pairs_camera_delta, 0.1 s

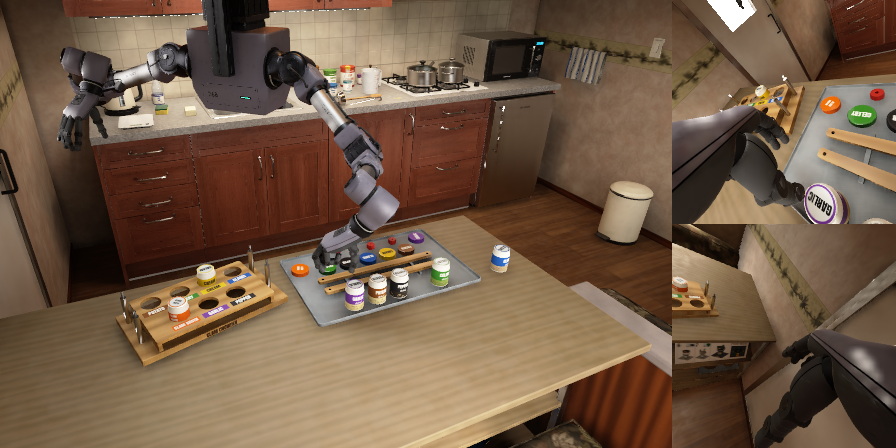R -738 -250 1459, -1 88 48, -36 44 -82, 96, tips 15 -12 123, 26 105 124, 5 106 125, -16 106 122, -40 102 103. L 3 112 1270, -1 88 48, 98 9 -15, 59, tips 15 -10 125, 24 -84 126, 5 -84 125, -11 -40 66, -27 -38 59. Base. Camera 1673, 1 -88 -48

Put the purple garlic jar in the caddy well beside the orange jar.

R: position x=+0 y=+0 z=+0 rotation rx=+0.0 ry=-0.1 rz=+0.0 | L: position x=+39 y=+10 z=+1 rotation rx=+0.0 ry=+0.4 rz=+0.0 grip=-1 thumb thumb_x=+0 thumb_y=+0 thumb_z=+0 index index_x=+0 index_y=+0 index_z=+0 ring ring_x=+0 ring_y=+0 ring_z=+0 little little_x=+0 little_y=+0 little_z=+0 | base forward=+0 left=+0 turn_left=+0.0
